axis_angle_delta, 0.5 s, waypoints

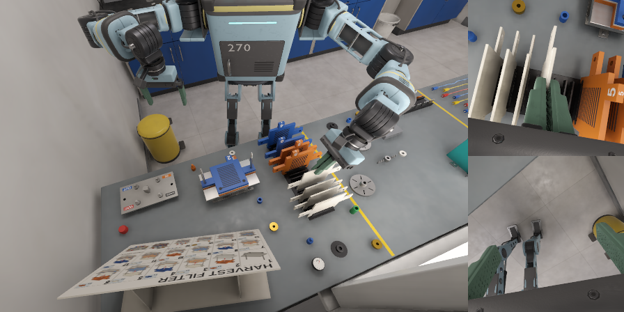R 419 -289 240, 0 0 -100, 0 -100 0, 110. L 632 208 159, 19 -47 -86, -92 -39 1, 3. Base. Camera 985 -10 726, -57 -6 -82, -5 100 -4

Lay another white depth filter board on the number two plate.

right position: 0.0 0.0 0.0
left position: -0.6 -3.0 9.9; rotation: 0.35 -0.94 0.00 7.7; gripper: 0.0
base: 0.0 0.0 0.0
